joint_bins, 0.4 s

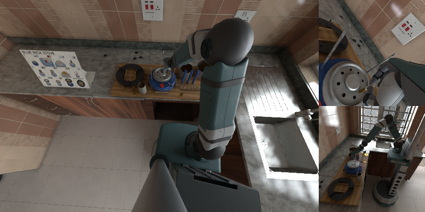R joints -24 30 115 -5 -6, 566 243 193, 8 -3 -100, 87 48 5, 0, tips 18 35 106, 19 54 108, 6 43 69. Torso joints 784. Base. Head 12 67. Camera -3 185 831, 38 8 -92, 20 -98 0

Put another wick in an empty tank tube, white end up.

128 155 93 135 126 0 128 128 128 128 128 128 128 128 128 128 128 128 128 128 128
